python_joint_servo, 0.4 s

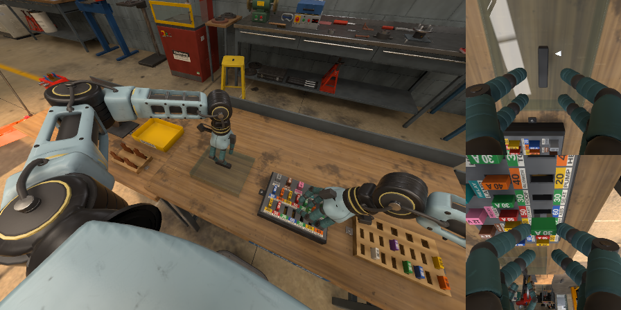R joints 97 56 -112 126 -83 51 60, 365 -84 114, -3 44 -90, -100 -7 0, 26, tips 18 -21 131, 19 22 131, -19 18 130, -19 -18 130. L joints 90 63 -99 116 -94 82 57, 424 241 113, 0 0 -100, 100 6 0, 38, tips 19 27 131, 19 -27 131, -19 -27 131, -19 27 131. Torso joints 775. Base. Camera 119 36 588, 54 29 -79, 47 -88 0
right.servo_j([1.696, 0.980, -1.951, 2.207, -1.451, 0.893, 1.056])
right.gripper.move(0.026)
right.move_thumb(0.018, -0.021, 0.131)
right.move_index(0.019, 0.022, 0.131)
right.move_middle(-0.019, 0.018, 0.130)
right.move_ring(-0.019, -0.018, 0.130)
left.servo_j([1.571, 1.096, -1.729, 2.031, -1.646, 1.425, 1.003])
left.gripper.move(0.038)
left.move_thumb(0.019, 0.027, 0.131)
left.move_index(0.019, -0.027, 0.131)
left.move_middle(-0.019, -0.027, 0.131)
left.move_ring(-0.019, 0.027, 0.131)
torso.move(0.775)
base.move(0.000, 0.000, 0.000)

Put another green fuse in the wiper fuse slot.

right.servo_j([1.628, 0.765, -1.950, 2.135, -1.568, 0.810, 1.240])
right.gripper.move(0.011)
right.move_thumb(0.018, -0.016, 0.130)
right.move_index(0.019, 0.013, 0.129)
right.move_middle(-0.019, 0.013, 0.129)
right.move_ring(-0.019, -0.014, 0.129)
left.servo_j([1.572, 1.097, -1.729, 2.033, -1.646, 1.425, 1.004])
left.move_thumb(0.019, 0.027, 0.130)
